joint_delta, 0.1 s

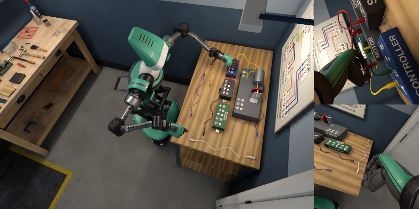R joints 116 103 -73 115 105 -80 27, 415 -395 231, 0 35 -94, 100 -8 -3, 9, tips 18 30 106, 18 64 108, 7 43 74, -10 40 66, -22 39 59. L joints 97 74 -95 105 8 -25 6, 679 348 114, 82 48 -31, -52 85 -4, 0, tips 17 -37 106, 19 -54 107, 7 -45 62, -10 -43 56, -22 -42 51. Torso joints 183. Base. Camera 558 -827 1347, -26 43 -86, 93 34 -11

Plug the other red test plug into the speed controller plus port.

R500500500500500500500499t500500500i500500499m500500500r500500500l500500500 L483496508495475502522501t501495497i500505498m500500500r500500500l500500500 B500500500
